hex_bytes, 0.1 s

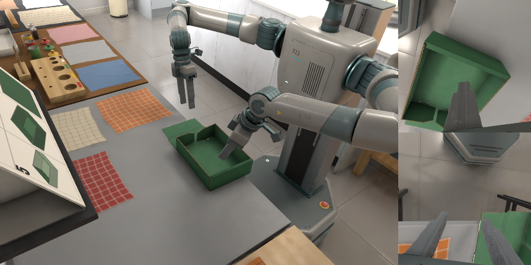R -18 721 1066, 13 97 -22, 50 -26 -83, 65. L 107 680 714, -33 93 18, -42 3 -91, 0. Base. Camera 1549, 3 64 77, 100 -4 0

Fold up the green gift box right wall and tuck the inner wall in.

7EE7E28527FF8057F37ED7E57F18268617DC8A6FF6800800800
